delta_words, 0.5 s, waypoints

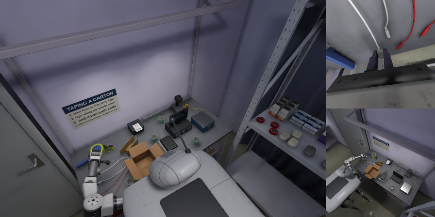R -506 1170 573, -27 95 -14, 47 0 -88, 16. Base. Camera 1253, -1 68 74, 100 1 0

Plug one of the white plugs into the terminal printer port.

R right 13 up 184 away 5 tipnear 6 cw 26 tipleft 23 close 7 B500500500
